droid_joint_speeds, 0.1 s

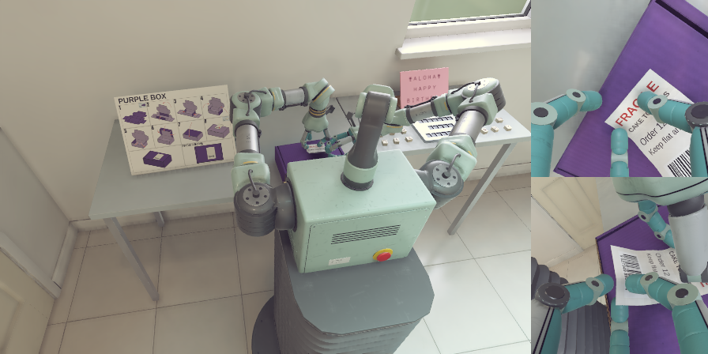R joints 109 49 -140 111 -159 -37 36, 434 -103 920, -2 90 -43, 55 -34 -76, 15, tips 0 -15 147, 13 8 146, -14 8 147. L joints 94 2 -97 79 -121 100 -71, 528 -63 892, 10 1 -99, -45 -89 -5, 40, tips 0 28 146, 24 -14 147, -24 -14 146. Torso joints 307. Base. Camera -428 261 1724, 69 -10 -72, -16 -99 -2

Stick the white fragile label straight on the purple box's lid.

[0.00, 0.00, 0.00, 0.01, 0.00, 0.01, 0.00, 0.89, 0.000, 0.000, 0.000, 0.000, 0.000, 0.000, 0.000, 0.000, 0.000, -0.01, 0.06, 0.02, 0.12, -0.05, 0.01, 0.24, 0.72, 0.000, 0.000, 0.000, 0.000, 0.000, 0.000, 0.000, 0.000, 0.000, 0.000, 0.000, 0.000, 0.00]
